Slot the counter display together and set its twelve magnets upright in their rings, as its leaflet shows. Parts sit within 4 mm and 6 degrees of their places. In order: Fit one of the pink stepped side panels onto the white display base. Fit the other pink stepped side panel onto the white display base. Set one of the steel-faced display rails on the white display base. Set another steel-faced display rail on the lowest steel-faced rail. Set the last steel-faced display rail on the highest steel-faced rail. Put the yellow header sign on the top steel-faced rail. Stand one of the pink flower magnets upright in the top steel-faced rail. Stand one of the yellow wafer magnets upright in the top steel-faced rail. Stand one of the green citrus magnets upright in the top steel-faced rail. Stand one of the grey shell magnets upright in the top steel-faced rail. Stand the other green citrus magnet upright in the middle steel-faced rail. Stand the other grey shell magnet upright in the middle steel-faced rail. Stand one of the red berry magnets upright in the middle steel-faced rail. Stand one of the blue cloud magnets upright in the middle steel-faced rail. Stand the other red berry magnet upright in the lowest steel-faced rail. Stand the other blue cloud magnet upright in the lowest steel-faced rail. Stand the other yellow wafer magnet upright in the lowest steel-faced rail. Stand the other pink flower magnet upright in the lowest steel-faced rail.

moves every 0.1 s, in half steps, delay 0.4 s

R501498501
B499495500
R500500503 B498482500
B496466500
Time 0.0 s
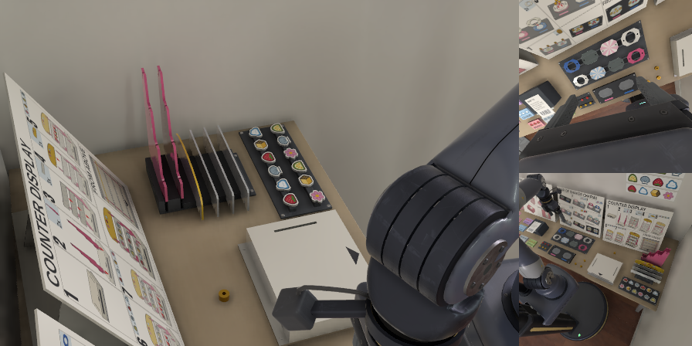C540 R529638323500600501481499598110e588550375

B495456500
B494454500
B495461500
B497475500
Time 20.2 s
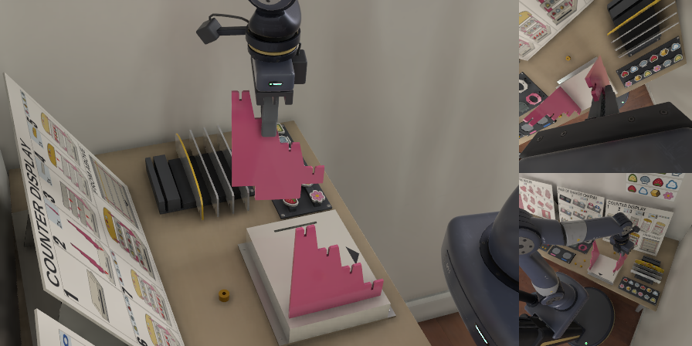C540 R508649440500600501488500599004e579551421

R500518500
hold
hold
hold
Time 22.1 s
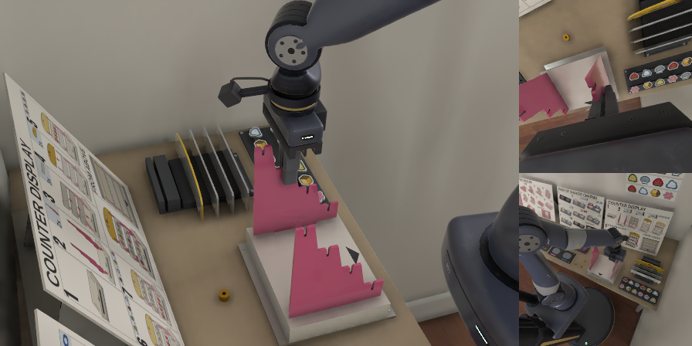C540 R515667436501600500468500595004e574552421

hold
hold
hold
hold
hold
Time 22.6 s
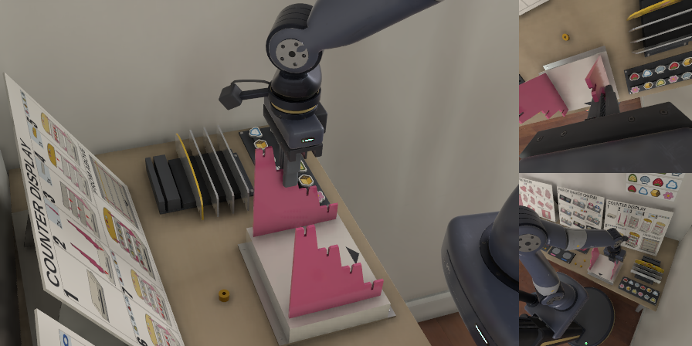C540 R515667436501600500468500595005e574552421

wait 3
R499500501
hold
R501500501
hold
R503496500
R504476502
R508452503500502500500
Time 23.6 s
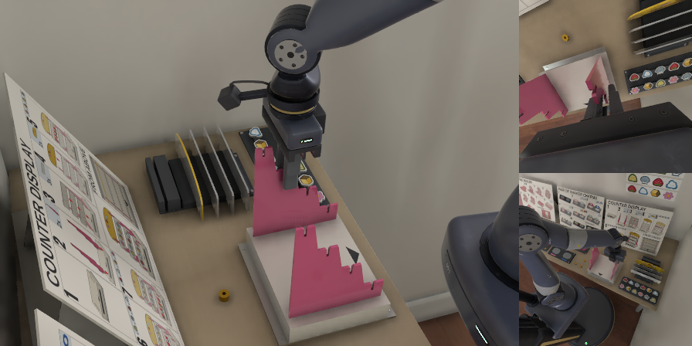C540 R514668436501600500468500595014e574552421

R512432508500508500500
R514430512500514500500
R506456519500524500500
R499488523500534500500
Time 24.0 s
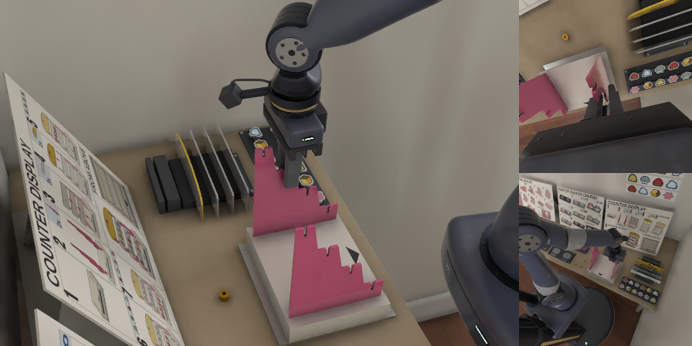C540 R515667436501600500468500595014e576552421

R493504522499538499500
R493506522500538500500
R495508521500536500500
R496506522500536500500
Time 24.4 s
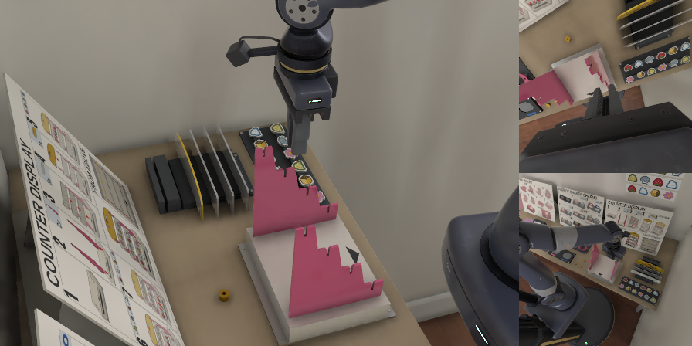C540 R517653439500600500479500598014e585549419

R496506522500538500500
R493506522500538500500
R493506522500538500500
R495506521500538500500
